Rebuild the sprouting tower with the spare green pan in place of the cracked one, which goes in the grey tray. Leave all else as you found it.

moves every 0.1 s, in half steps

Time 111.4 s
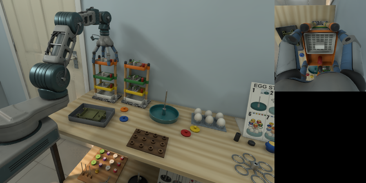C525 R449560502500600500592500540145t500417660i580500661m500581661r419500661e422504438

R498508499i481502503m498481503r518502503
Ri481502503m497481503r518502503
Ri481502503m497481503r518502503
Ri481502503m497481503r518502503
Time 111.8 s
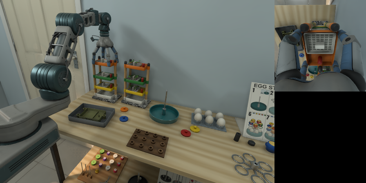C525 R449561502500600500591500540145t500417660i580500661m500581661r419500661e423505438

Ri481502503m497481503r518502503
Rt499509502i483502503m498483503r516502503
Rt500504501i493501502m499492502r507501502
Rt500499500i501500500m500501500r499500500
R500498500t500497500i502500500m500502500r498500500
Ri502500500r498500500
R502490501
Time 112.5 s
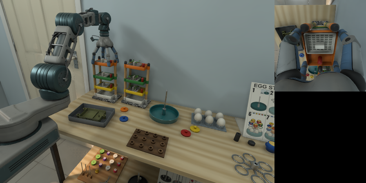C525 R449561502500600500591500540151t500414660i583500661m500584661r415500660e422505438

R502480501
R497468501
R498456499t500499500i502500500m500501500r499500500e493492496
R501452496t500496499i506500499m500505499r496500499
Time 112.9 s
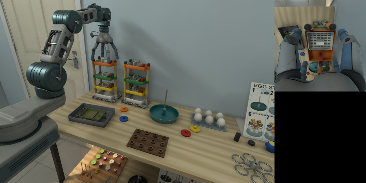C525 R449554502500600500592500540152t500413660i584500661m500584661r415500661e421502437

R501454496t500495498i508500498m500507498r494500498
R494460484t500495498m500507497r494500497
R487462465i505500498m500505498r495500498
R475462443t500498499
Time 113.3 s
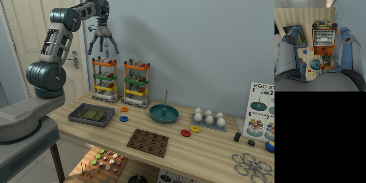C525 R447545497500600500591500540160t500408658i592500659m500592658r408500658e420500434

R467462426m500502499r498500499
R464464417
R464468412t500499500
R466476416r499500500
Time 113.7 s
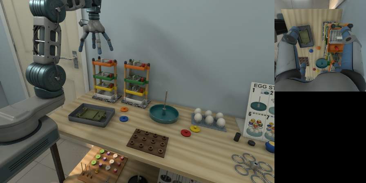C525 R439538479500600501591499540160t500407657i593500658m500593658r407500657e412492417

R470484425
R477492444
R484498463
R491502480
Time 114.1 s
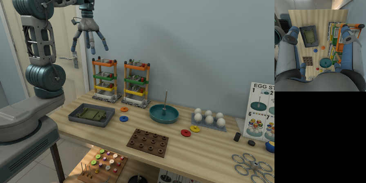C525 R434536468500600501591500540160t500406657i593500658m500593658r406500657e406490404

hold
hold
R502500501500500500500
hold
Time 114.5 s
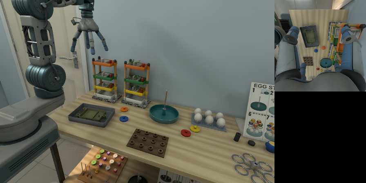C525 R434536468500600500591500540160t500406657i593500658m500593658r406500657e406489404

hold
hold
hold
hold
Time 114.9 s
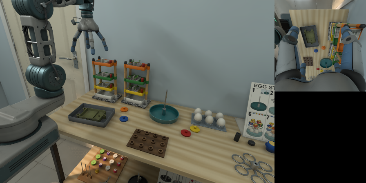C525 R434536468500600500591500540160t500406657i593500658m500593658r406500657e406489404

hold
hold
hold
hold
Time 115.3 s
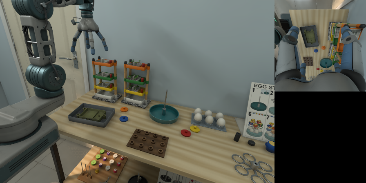C525 R434536468500600500591500540160t500406657i593500658m500593658r406500657e406489404

done
